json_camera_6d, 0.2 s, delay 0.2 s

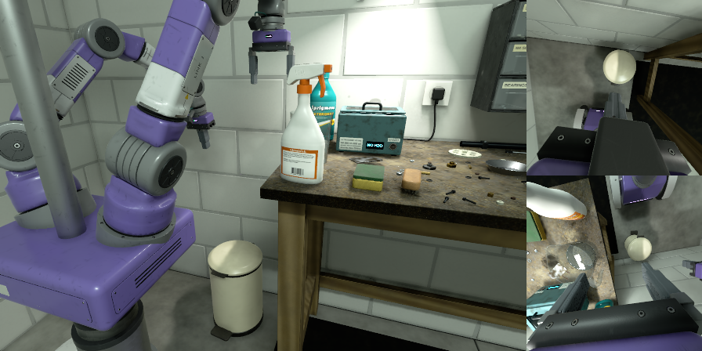R 24 -269 803, 1 94 35, -95 -10 30, 94. L -219 -118 1096, 12 85 51, 92 9 -37, 0. Camera 1160, -1 -94 -35
{"right": {"position": [0.024, -0.269, 0.803], "rotation": [-0.312, 0.335, -0.889, -0.950, -0.097, 0.296], "gripper": 0.094}, "left": {"position": [-0.219, -0.118, 1.096], "rotation": [0.365, -0.521, 0.772, 0.923, 0.092, -0.374], "gripper": 0.000}}

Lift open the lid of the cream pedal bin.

{"right": {"position": [0.024, -0.269, 0.803], "rotation": [-0.312, 0.335, -0.889, -0.950, -0.097, 0.296], "gripper": 0.094}, "left": {"position": [-0.204, -0.018, 1.119], "rotation": [0.408, -0.592, 0.696, 0.894, 0.104, -0.436], "gripper": 0.000}}
